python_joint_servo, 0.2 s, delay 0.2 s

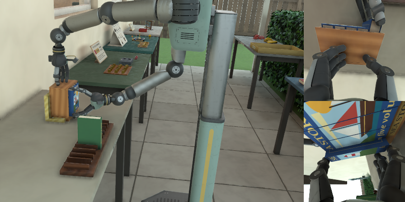R joints -2 -8 -10 65 -24 20 170, 583 54 106, 85 53 1, -7 13 -99, 117, tips 0 -74 145, 23 82 143, 0 61 150, -23 60 150. L joints 86 -19 -148 23 -54 48 63, 682 4 200, 0 -1 -100, -4 100 -1, 42, tips 0 31 145, 23 -30 147, 0 -29 147, -23 -29 146. Torso joints 921. Base. Camera 62 1460 682, 8 -93 -35, -99 -11 6
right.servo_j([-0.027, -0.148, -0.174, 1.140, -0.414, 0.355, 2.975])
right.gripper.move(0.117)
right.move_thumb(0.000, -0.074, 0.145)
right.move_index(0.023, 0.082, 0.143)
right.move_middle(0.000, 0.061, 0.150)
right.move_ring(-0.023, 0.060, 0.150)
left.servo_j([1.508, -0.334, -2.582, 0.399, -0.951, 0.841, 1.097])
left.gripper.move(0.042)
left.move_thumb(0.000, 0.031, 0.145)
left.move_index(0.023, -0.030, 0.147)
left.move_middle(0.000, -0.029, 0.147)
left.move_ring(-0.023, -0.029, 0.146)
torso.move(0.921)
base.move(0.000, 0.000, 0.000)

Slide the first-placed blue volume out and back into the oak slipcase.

right.servo_j([-0.072, -0.147, -0.174, 1.186, -0.418, 0.341, 2.968])
right.gripper.move(0.107)
right.move_thumb(0.000, -0.062, 0.149)
right.move_index(0.023, 0.061, 0.151)
right.move_middle(0.000, 0.064, 0.149)
right.move_ring(-0.023, 0.064, 0.149)
left.servo_j([1.493, -0.329, -2.580, 0.392, -0.933, 0.842, 1.100])
left.move_thumb(0.000, 0.031, 0.146)
left.move_index(0.023, -0.031, 0.147)
left.move_middle(0.000, -0.030, 0.147)
